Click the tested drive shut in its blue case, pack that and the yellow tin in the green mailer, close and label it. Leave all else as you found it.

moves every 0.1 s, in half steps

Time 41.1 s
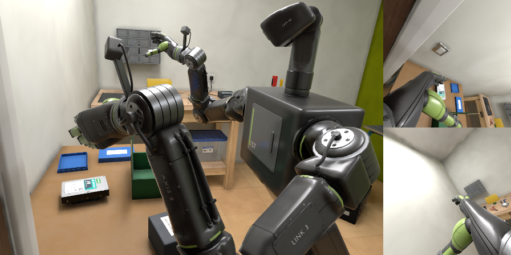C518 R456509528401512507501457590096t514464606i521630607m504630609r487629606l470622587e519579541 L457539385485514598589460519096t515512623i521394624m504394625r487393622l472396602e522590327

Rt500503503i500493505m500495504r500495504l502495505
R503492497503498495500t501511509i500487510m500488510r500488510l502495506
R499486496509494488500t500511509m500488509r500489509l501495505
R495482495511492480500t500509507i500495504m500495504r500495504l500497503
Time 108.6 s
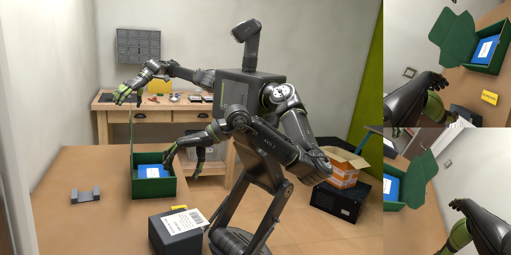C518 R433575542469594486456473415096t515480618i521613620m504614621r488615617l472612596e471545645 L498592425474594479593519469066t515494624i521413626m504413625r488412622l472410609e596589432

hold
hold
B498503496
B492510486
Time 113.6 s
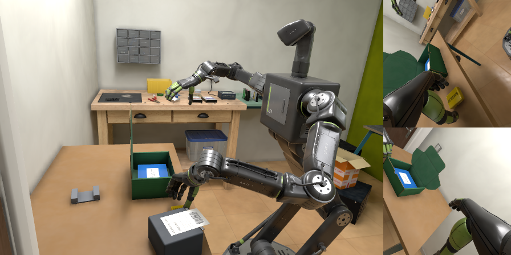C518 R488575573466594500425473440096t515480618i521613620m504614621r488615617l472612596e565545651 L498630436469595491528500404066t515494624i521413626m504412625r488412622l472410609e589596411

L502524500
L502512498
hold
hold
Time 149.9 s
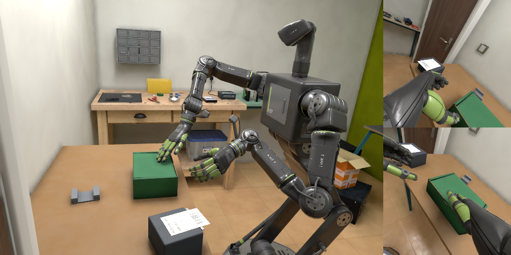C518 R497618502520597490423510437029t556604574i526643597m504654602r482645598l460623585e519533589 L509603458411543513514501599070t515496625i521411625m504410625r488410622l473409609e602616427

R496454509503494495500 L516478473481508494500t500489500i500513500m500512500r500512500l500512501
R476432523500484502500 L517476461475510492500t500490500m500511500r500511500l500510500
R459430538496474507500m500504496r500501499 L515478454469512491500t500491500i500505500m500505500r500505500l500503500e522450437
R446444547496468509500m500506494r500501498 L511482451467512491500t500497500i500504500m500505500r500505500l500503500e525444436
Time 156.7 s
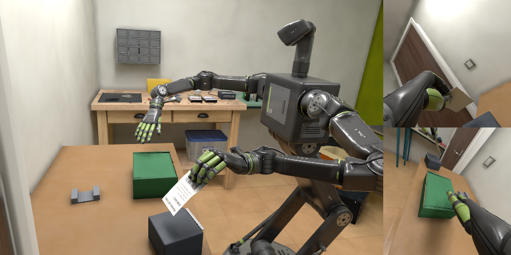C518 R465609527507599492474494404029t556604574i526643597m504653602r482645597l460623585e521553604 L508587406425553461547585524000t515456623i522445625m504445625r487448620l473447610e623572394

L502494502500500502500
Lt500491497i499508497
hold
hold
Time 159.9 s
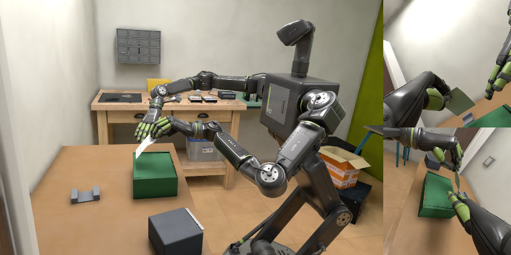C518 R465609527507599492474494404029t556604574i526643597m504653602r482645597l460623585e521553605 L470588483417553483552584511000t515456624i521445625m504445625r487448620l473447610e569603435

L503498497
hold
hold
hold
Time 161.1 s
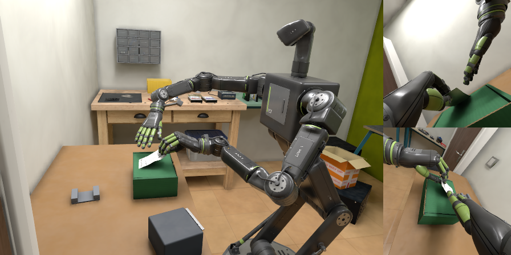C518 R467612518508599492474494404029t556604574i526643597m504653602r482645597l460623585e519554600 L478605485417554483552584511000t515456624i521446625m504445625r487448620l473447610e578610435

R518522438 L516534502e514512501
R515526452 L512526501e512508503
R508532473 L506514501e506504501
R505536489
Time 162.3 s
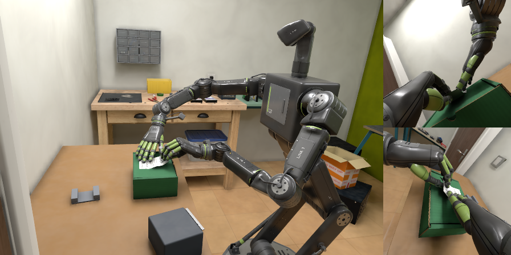C518 R469624509506599489474491404031t556604574i527644596m505656599r483646596l460623585e518561593 L480610485417554483552584511000t515456624i521446625m504445625r487448620l473447610e580612436

Rm498495505r499497504 Lt500494498i500505498m500503498
Ri500500499m498495506 L500496498t500498499i500502499m500501499
Ri500499500m498494507 L498492498t500501500i500499500m500499500r500499500l500499500
Rm498494507 L497490497t500503500i500497500m500497500r500496500l500496500
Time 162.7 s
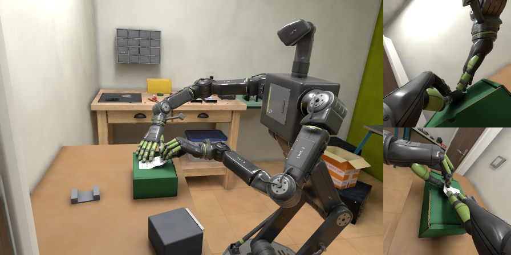C518 R469623509506599489474491404030t556604574i527643597m505655600r482646596l460623585e518561593 L480609485417554483552584511000t515457624i521445625m504444625r487447620l473446610e580612436

Rm498493507 L497490497t500505500i500495500m500495500r500494500l500494500
Rm498493507r499497503 L498490498t500517500i500488500m500489500r500487501l500489500
Ri500501500m498493507 L500492500t500519500i500490500
Rr500496504 L504494501t500518499r500492501l501493500
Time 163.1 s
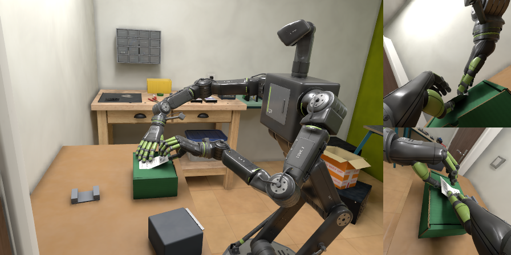C518 R469623508506599489474490404030t556604574i527644596m505654600r482645597l460623585e518561593 L479608485417554482552584511025t515474624i521434625m504434625r487435621l473436610e579611436

Rm498493508 L508494502t500511499l500494500
Rm497493508 L516494504r500498500
Rm497493508 L521494505t499502500
Rm496493508 L524496503t499499500
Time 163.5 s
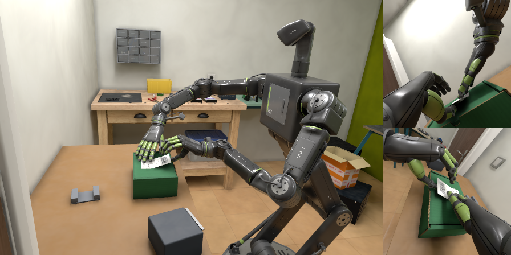C518 R469623508506599488474490404029t556604574i527644597m505654601r482644598l460623585e518561593 L481607485417553483552585511034t515482623i521433625m504433625r487432621l473431610e580612435

Rr499497503 L522496503t499495501
L525496506t500493501
L531496507i500500501
Rr500497503 L539494507t500496500e514504493
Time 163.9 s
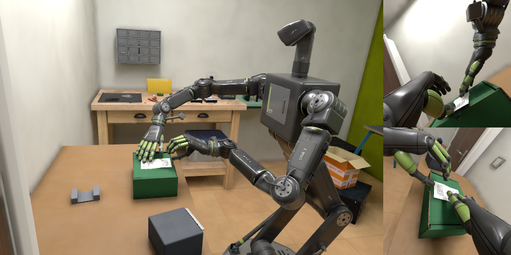C518 R469623508506599488474490404029t556604574i527644597m504654601r482644598l460623585e518561593 L487607487417553483552585511027t515475624i521432625m504433625r487432621l473431610e583613435

R503508503r500497504 L544490504t500506500i500492500m500492500r500492500l499492500e517502489
R502496500 L545474490500500498500t500519500i500481500m500482500r500486501l499480499e517496481
R507482497r500497503e494476488 L544458471501500494500t500530500i500470500m500474501r500476501l498473496e516486467
R524478501r500499502e499468506 L534454440502500490500t500528499i500472499m500470500r500470500l499474492e521472445
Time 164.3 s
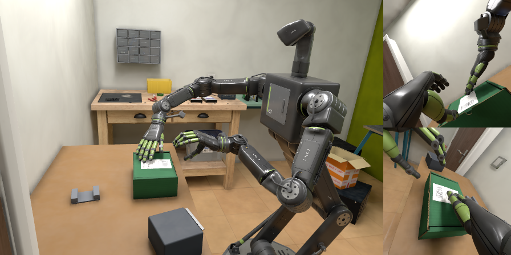C518 R470621508507599490474492404027t556604574i527644597m502650606r482641601l460623585e518559592 L497601483419556483555583512073t515497625i521407626m504410626r487412623l471406608e586612430

R541478507m499494505r500501499e503468523 L527456416503500486500t500520498m500478500r500477499l500485493e527456426
R543494510m500498501r500503497 L523460407504500484500t500510498i500491498m500488499r500486499l501493496e533444419
R535510508m502504496r500502497 L523460407504500484500r500495499e537436420
R520524504m502507493r500503496 L521462408504500484500e540430425
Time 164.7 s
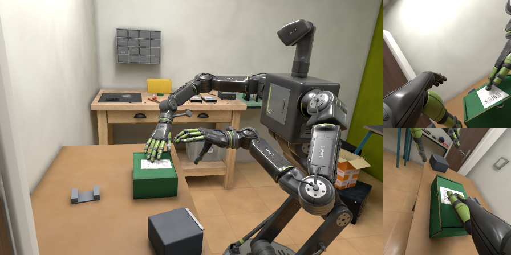C518 R478621510507599491474493404027t556604574i527644597m502650605r482643601l460623585e519555598 L502593463426565485564576513096t515512623i521394624m504394625r487393622l473397603e594601413

R508526502m503504496r500503496 L520466414503500486500e544428434
R506506501m502502498r500502497 L516470428503500488500e541432446
R510486502r500501498 L514474440502500490500
R526478504r500501498 L511480451502498492500
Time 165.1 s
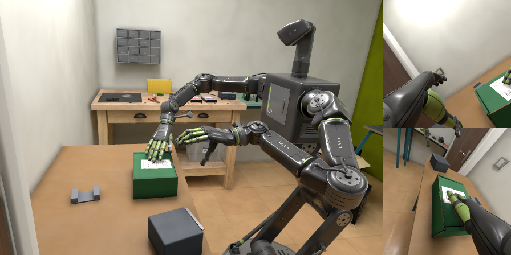C518 R479621510507599491473493404029t556604574i527644597m505654601r482643600l460623585e519555599 L505587448432572486570570515096t515512623i521394624m504393625r487393621l472397603e603586401

R539476507r500500499 L510484465501498494500
R541492509r500500499 L507490485
R531510509m500499501r500500499
R517524506r500504495
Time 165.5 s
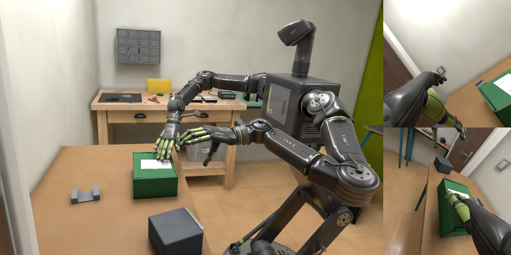C518 R486621511507599492474494404029t556604574i527644597m505653602r483640603l460623585e520552603 L506586444433573486571568516096t515512623i521394624m504393625r487393621l472397603e606582398

R505528503
R502520502 L500498500
R503510503r499502497
R504492501m499499501e496488491
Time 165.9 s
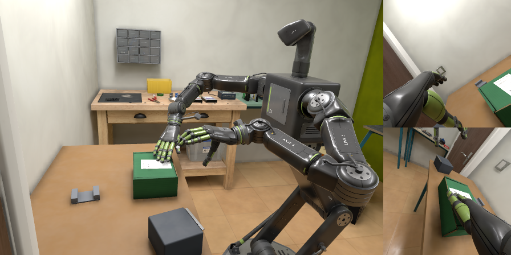C518 R486623511506599490473492404030t556604574i527644597m505655600r483645598l460623585e520554604 L506586444433573486571568516096t515512623i521394624m504393625r487393621l472397603e606582398

R503470503m499498502r498501497e500476498
R505450513r498501497e505470513
R507434530r500500499e512466529
R513430552501504496500m500501500e520464546
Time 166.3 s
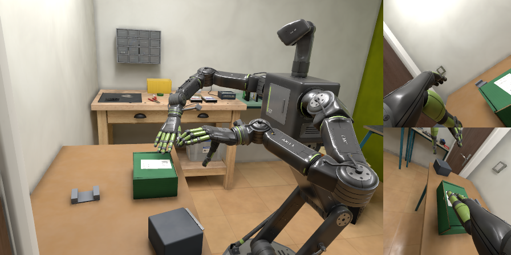C518 R487612515507599492473494404029t556604574i527644597m504653602r482642601l460623585e522548607 L506586444433573486571568516096t515512623i521394624m504393625r487393621l472397603e606581398

R518432566503510497500r501500499
R523438577503516495500r500500499
R528448582504520493500r499504495
R529456578504520493500r499505494
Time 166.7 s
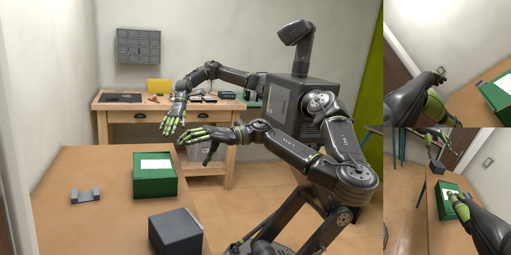C518 R493600532510599492461497408029t556604574i527644597m504654602r483640603l460623585e530540622 L506586444433573486571568516096t515512623i521394624m504393625r487393621l472397603e606582398

R529460572503518495500e550480561
R525464563503516495500e546480549
R521468554503514495500r500503496
R517476541503510497500
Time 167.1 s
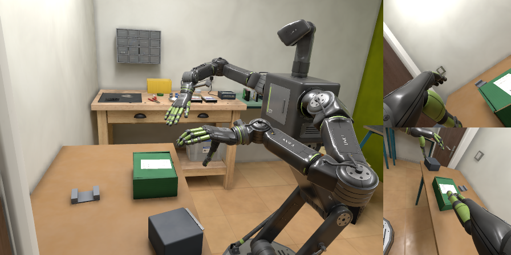C518 R497593545513599493450500413029t556604574i527644597m504654602r483642601l460623585e540537633 L506586444433573486571568516096t515512623i521394624m504393625r487393621l472397603e606582398

R512482529503508497500
R507490516
hold
hold
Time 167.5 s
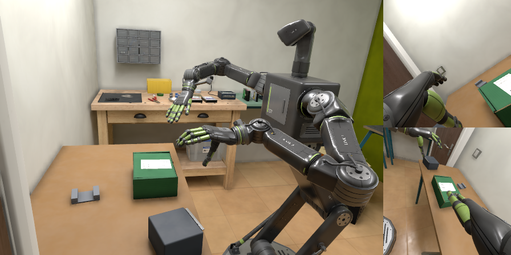C518 R498592548514599494448502415029t556604574i527644597m504654602r483642601l460623585e543537636 L506586444433573486571568516096t515512623i521394624m504393625r487393621l472397603e606582398

hold
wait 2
R502498498 L503500503
hold
hold
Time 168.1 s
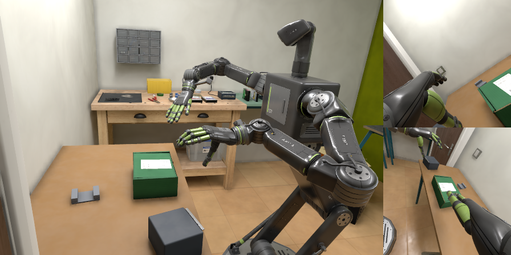C518 R498592548514599494448502414029t556604574i527644597m504654602r483642601l460623585e543537636 L506586445433573486571568516096t515512623i521394624m504393625r487393621l472397603e606582398

hold
hold
hold
hold
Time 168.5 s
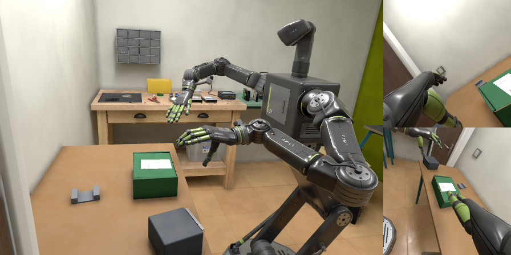C518 R498592548514599494448502414029t556604574i527644597m504654602r483642601l460623585e543537636 L506586445433573486571568516096t515512623i521394624m504393625r487393621l472397603e606582398

hold
hold
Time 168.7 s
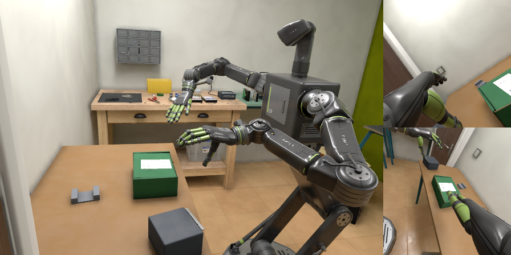C518 R498592548514599494448502414029t556604574i527644597m504654602r483642601l460623585e543537636 L506586445433573486571568516096t515512623i521394624m504393625r487393621l472397603e606582398

hold
hold
hold
hold
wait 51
done
